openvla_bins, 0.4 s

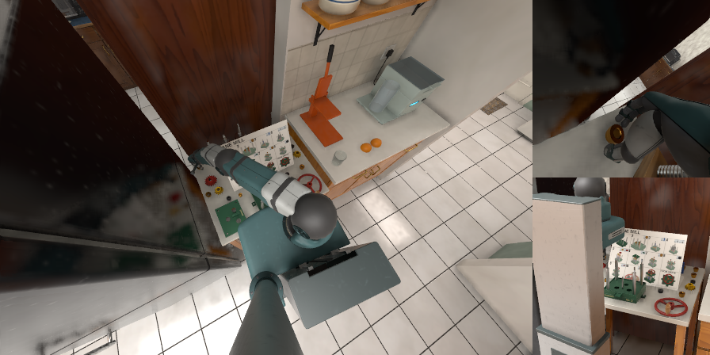R -429 -71 1128, 5 42 91, -80 -53 28, 43, tips 15 18 124, 24 76 125, 6 76 125. Base. Camera 1006, 0 -44 -90

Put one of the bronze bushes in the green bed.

128 129 130 128 128 128 115 128 128 128 128 128 128 128 128 128 128 128 128
